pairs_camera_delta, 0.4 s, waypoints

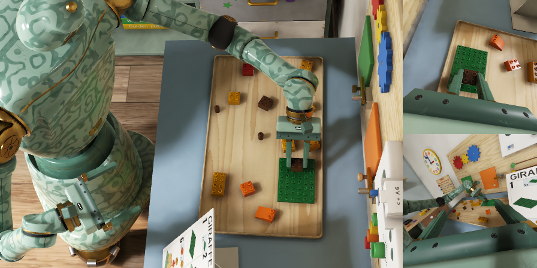R -178 124 1535, 87 -44 23, 49 81 -32, 110. L 250 74 1757, 1 92 39, -99 -5 14, 30. Base. Camera 2356, -10 -48 -87

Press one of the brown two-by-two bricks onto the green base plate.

R: position x=+0 y=+0 z=+0 | L: position x=+2 y=+1 z=+5 rotation rx=-0.1 ry=+0.0 rz=+0.0 grip=-30 | base forward=+0 left=+0 turn_left=+0.0
